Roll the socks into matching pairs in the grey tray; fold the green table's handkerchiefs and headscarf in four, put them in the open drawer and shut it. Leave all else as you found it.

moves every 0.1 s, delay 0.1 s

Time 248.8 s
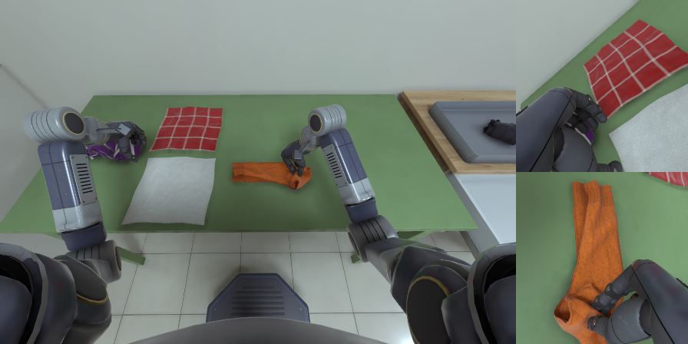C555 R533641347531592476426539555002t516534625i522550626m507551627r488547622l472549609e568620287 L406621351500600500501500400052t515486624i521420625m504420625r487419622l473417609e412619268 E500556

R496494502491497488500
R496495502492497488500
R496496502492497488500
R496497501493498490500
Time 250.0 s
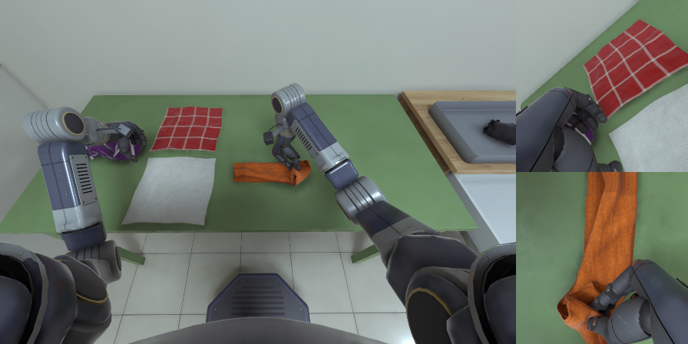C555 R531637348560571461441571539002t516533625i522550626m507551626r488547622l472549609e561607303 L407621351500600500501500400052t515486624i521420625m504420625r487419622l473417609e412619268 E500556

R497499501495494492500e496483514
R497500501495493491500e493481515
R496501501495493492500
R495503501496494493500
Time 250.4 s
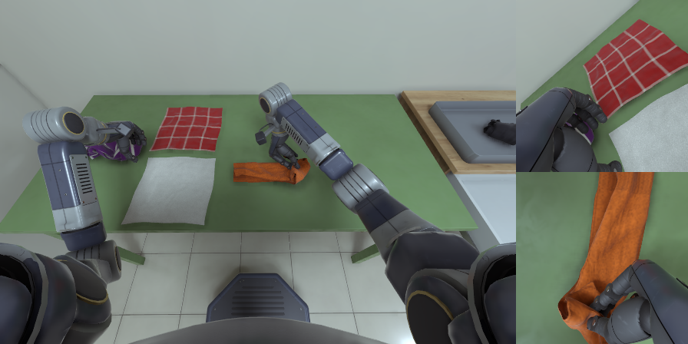C555 R530637349571560463447580528002t516533625i522550626m507551626r488547622l472549609e558600308 L407621351500600500501500400052t515486624i521420625m504420625r487419622l473417609e412619268 E500556

R494507502498495495500
R493509502499495496500
R494510502499495497500
R494510502499495498500
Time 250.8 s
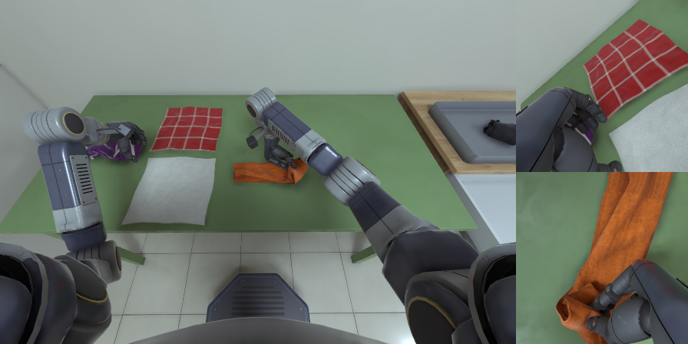C555 R527639350579552467453586520002t516533625i522550626m507550626r488547622l472549609e552597310 L407621351500600500501500400052t515486624i521420625m504420625r487419622l473417609e412619268 E500556

R494509501500496499500
R494508501500497500500
R494507501500497501500
R495506501
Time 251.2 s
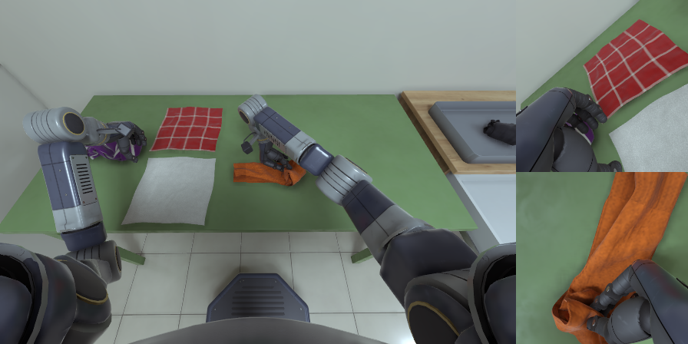C555 R524644352582550471453587516002t516533625i522550626m507550626r488547622l472549609e548597310 L407621351500600500501500400052t515486624i521420625m504420625r487419622l473417609e412619268 E500556

R496506500500498500500
R497505500500498500500
R498502500
hold
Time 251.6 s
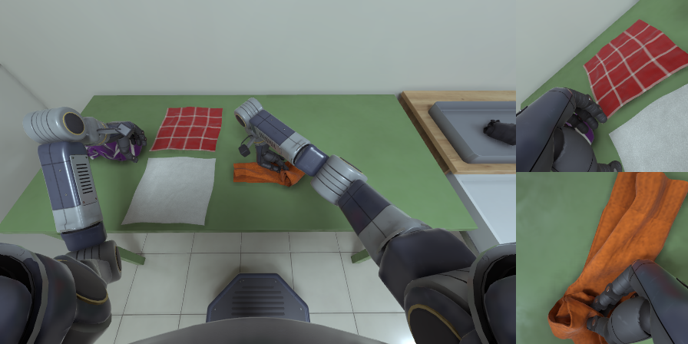C555 R522647353583550474452587515002t516533626i522550626m507550626r488547622l472549609e546597310 L407621351500600500501500400052t515486624i521420625m504420625r487419622l473417609e412619268 E500556

hold
hold
R503495498
R504490497
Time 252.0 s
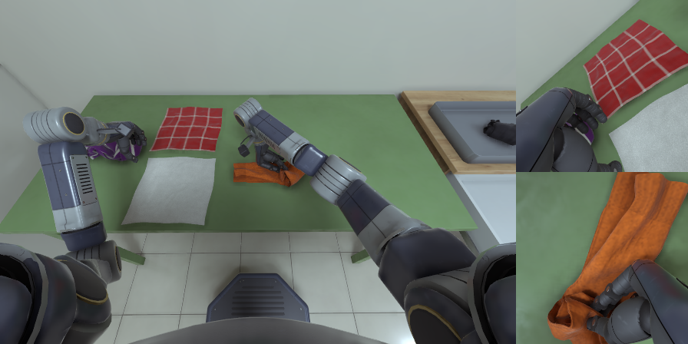C555 R522646353582550474452587515002t516533626i522550626m507550626r488547622l472549609e545596310 L407621351500600500501500400052t515486624i521420625m504420625r487419622l473417609e412619268 E500556

R505487497500501500500
R506485497500502500500
R507483496500502500500
R508483496500502500500
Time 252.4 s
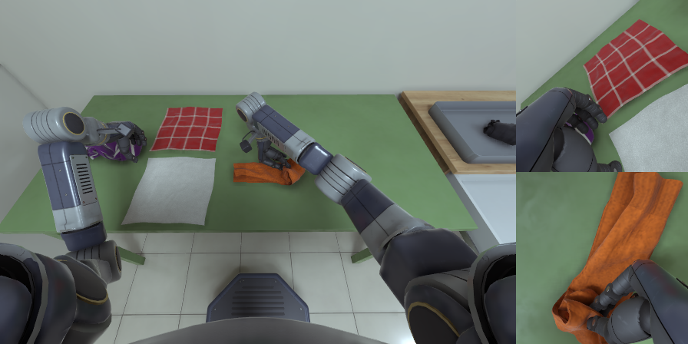C555 R523641352582550472452586516002t516533626i522550626m507550626r488547622l472549609e548596310 L407621351500600500501500400052t515486624i521420625m504420625r487419622l473417609e412619268 E500556

R509485496500503500500e509495504
R508486496e513488508
R508487497500502499500e515484509
R507490497e513485507
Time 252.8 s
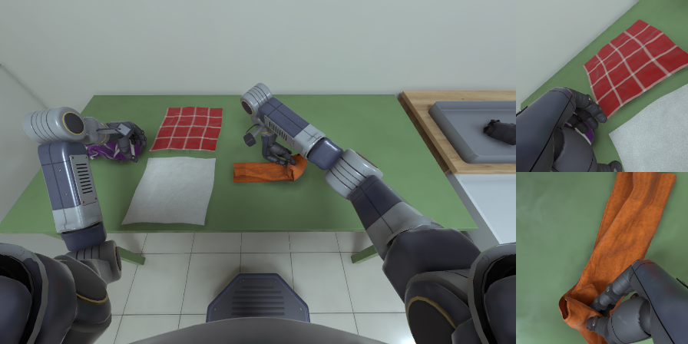C555 R527634350581550470453586518002t516533626i522550626m507550626r488547622l472549609e553594312 L407621351500600500501500400052t515486624i521420625m504420625r487419622l473417609e412619268 E500556

R505495497500501500500e507491504
R502498498
hold
hold
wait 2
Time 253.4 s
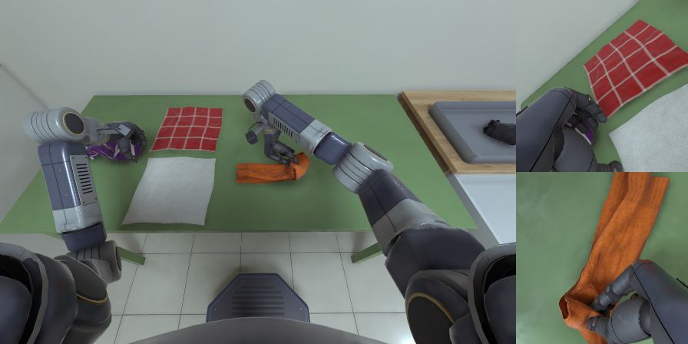C555 R528632350581550469453587518002t516533626i522550626m507550626r488547622l472549609e557590314 L407621351500600500501500400052t515486624i521420625m504420625r487419622l473417609e412619268 E500556

hold
R503503498499501499500
R506506497499501498500
R506508497499501498500
R506510497499501497500
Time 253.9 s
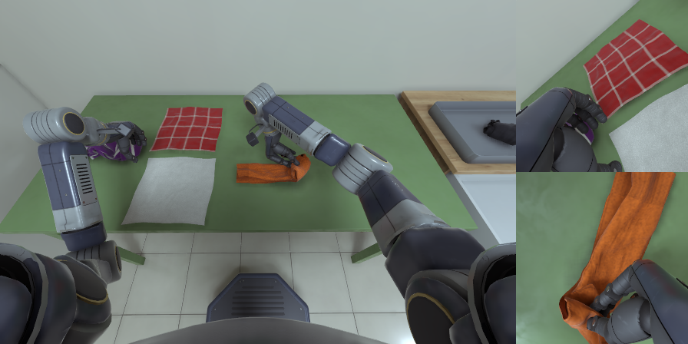C555 R529634349581548467455588518002t516533626i522550626m507550626r488547622l472549609e557591314 L407621351500600500501500400052t515486624i521420625m504420625r487419622l473417609e412619268 E500556

R504511498499502497500
R503512498499502497500
R501513499499500497500
R498514500499498497500
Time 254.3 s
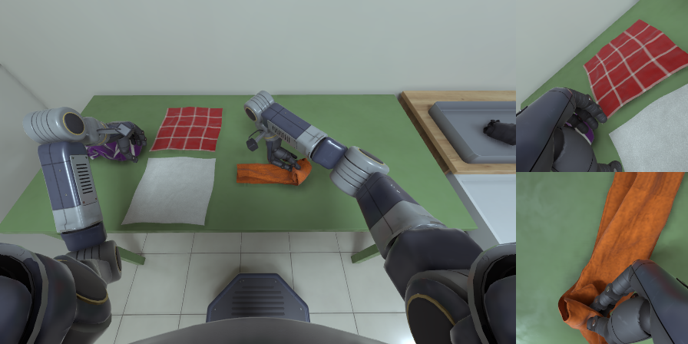C555 R531639349583544465460590517002t516533626i522550626m507550626r488547622l472549609e556592313 L407621351500600500501500400052t515486624i521420625m504420625r487419622l473417609e412619268 E500556

R495512501499497498500
R493509502499496499500
R491505503500496499500
R489503503501496500500
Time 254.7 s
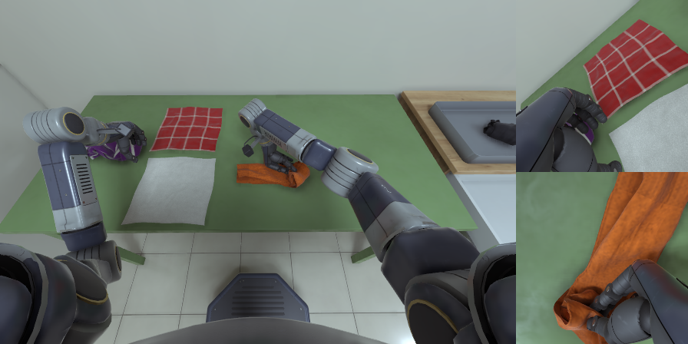C555 R528644350586541468462591514002t516533626i522550626m507550626r488547622l472549609e551593313 L407621351500600500501500400052t515486624i521420625m504420625r487419622l473417609e412619268 E500556

R487502504501496500500
R488502504500496501500
R489502503500495503500
R491502502501495504500
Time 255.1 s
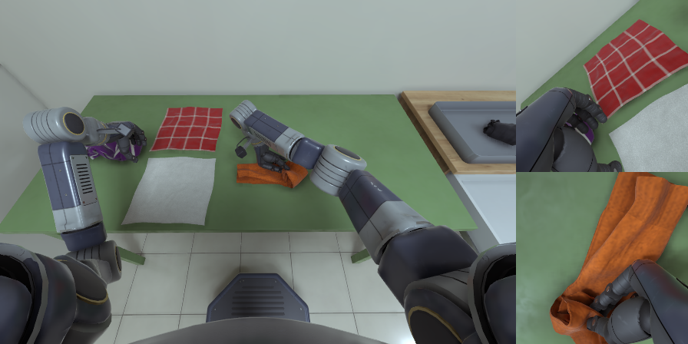C555 R522646352587542473460591512002t516533626i522550626m507550626r488547622l472549609e544591313 L407621351500600500501500400052t515486624i521420625m504420625r487419622l473417609e412619268 E500556

R492502501502496504500
R494502500501497504500
hold
R500500499500499501500
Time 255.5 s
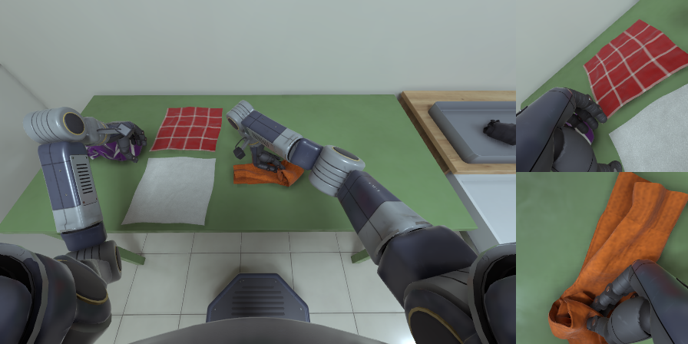C555 R519647353586547479454588511002t516533626i522550626m507550626r488547622l472549609e543591313 L407621351500600500501500400052t515486624i521420625m504420625r487419622l473417609e412619268 E500556

hold
hold
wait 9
R500497499501500501500
R498494500501500503500t502531487i497485493m497493495r499504500l499504500
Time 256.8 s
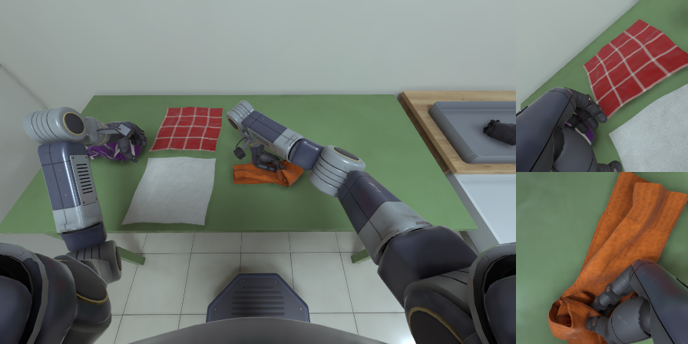C555 R519647353586547480454588511002t516533626i522550626m507550626r488547622l472549609e543591313 L407621351500600500501500400052t515486624i521420625m504420625r487419622l473417609e412619268 E500556

R498493500501500503500t500512495i499502499m498505498r499513501l498513501
R499493500501500503500t499495499i499515500m498512500r500518501l499520501
R499495499501500503500t499490499i497517500m500516500r500519501l500515500
R499495499501500504500t499488500i498517499m499515500r500510499l501507499
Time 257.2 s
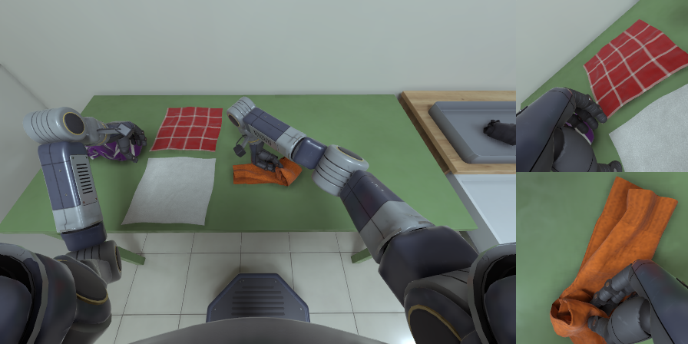C555 R518645354584551480450586512006t515535624i523556626m505556625r487558622l471561610e545591313 L407621351500600500501500400052t515486624i521420625m504420625r487419622l473417609e412619268 E500556

R499496500501500504500i498509499m499508499r500505499l501504499
R499497500501500504500t500499500i499502500m500502500
R499497499501500503500i500498500
R499497499501500504500
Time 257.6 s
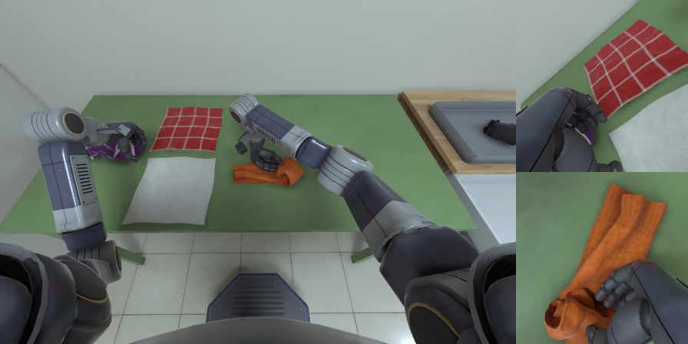C555 R516643354580556481445583513031t515524624i520571625m504569625r487569622l472570609e548591313 L407621351500600500501500400052t515486624i521420625m504420625r487419622l473417609e412619268 E500556

R500495499501500507500
R500493499502500509500e516502500
R501491499503500511500
R501490499503500514500
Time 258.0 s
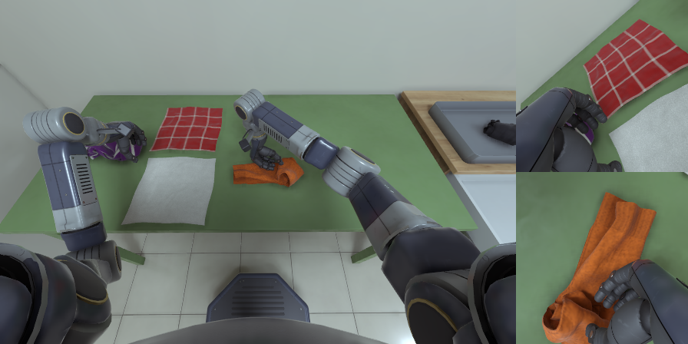C555 R515641354574564483437576515029t515525624i521569625m504569625r487569622l472570609e553592313 L407621351500600500501500400052t515486624i521420625m504420625r487419622l473417609e412619268 E500556

R501490499503500516500
R503489498504500516500
R504489498504501517500
R504490498504500517500
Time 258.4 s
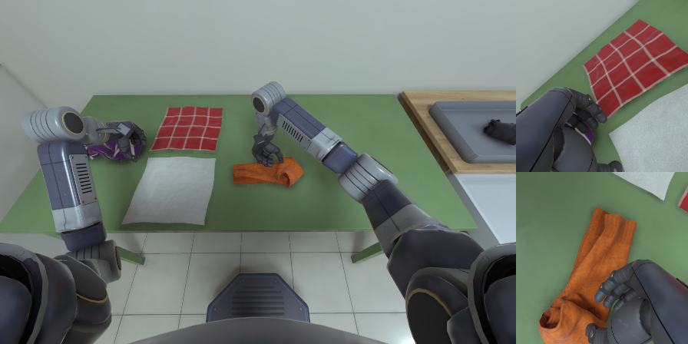C555 R515637354558581487421559518029t515525624i521569625m504569625r487569622l472570609e563597310 L407620351500600500501500400052t515486624i521420625m504420625r487419622l473417609e412619268 E500556

R506491498505500517500
R508492498504500518500
R510492497504500517500
R511493496504500516500
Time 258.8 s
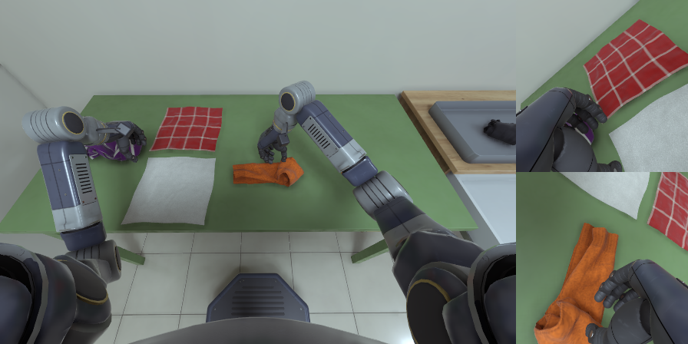C555 R516634354533594492408534521029t515525624i521569625m504569625r487569622l472570609e572604303 L407620351500600500501500400052t515486624i521420625m504420625r487419622l473417609e412619268 E500556

R511494496504500515500
R512495497503500514500
R511496497503500513500
R509497497502500511500e508508485
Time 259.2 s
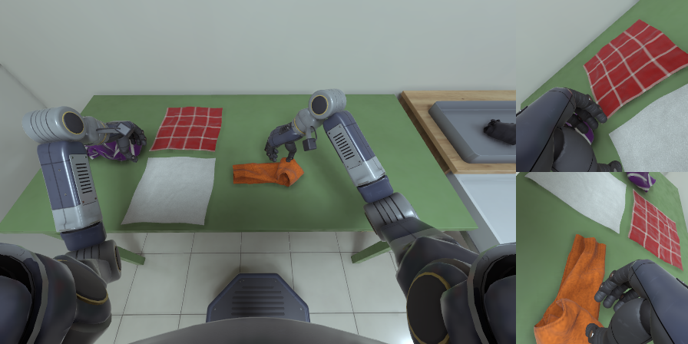C555 R520631353510599498403510523029t515525624i521569625m504569625r487569622l472570609e578611293 L406620351500600500501500400052t515486624i521420625m504420625r487419622l473417609e412619268 E500556

R506499497501500506500
hold
hold
hold
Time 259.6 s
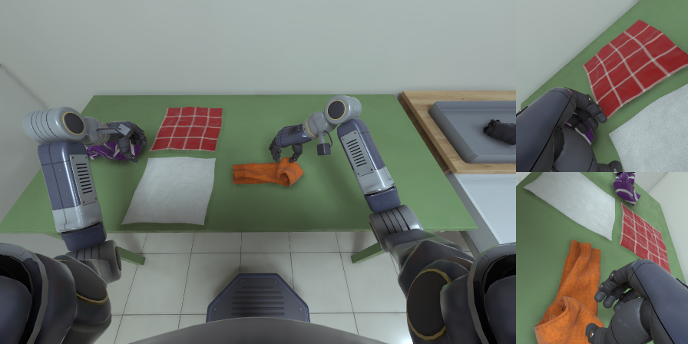C555 R522631352499600500403499523029t515525624i521569625m504569625r487569622l472570609e580614289 L406621351500600500501500400052t515486624i521420625m504420625r487419622l473417609e412619268 E500556

R506499494501504502500t500493500i500506500m500507500r500507500l500507500
R513500489503508506500
R516501486504510508500m500505500
R517502485504511509500t500498500
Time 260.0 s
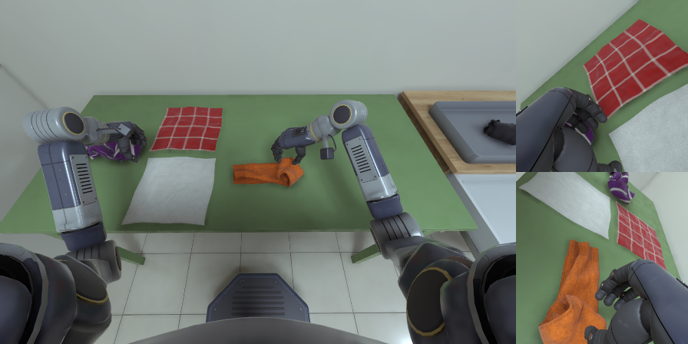C555 R525631350495600502404495529038t515520624i521573625m504574625r487574622l472576609e581618283 L407621351500600500501500400052t515486624i521420625m504420625r487419622l473417609e412619268 E500556

R516503487504513510500
R513504488504513510500
R509506491504512510500
R505508494504511508500
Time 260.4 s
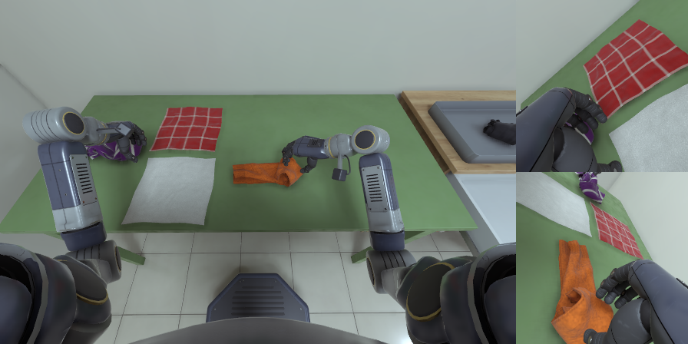C555 R531632345482598511414479545042t515518624i521575625m504575625r487576622l472577609e576627266 L406621351500600500501500400052t515486624i521420625m504420625r487419622l473417609e412619268 E500556

R502512497503508505500
R501516499502504503500
R500519500501503502500
R500521500501503502500
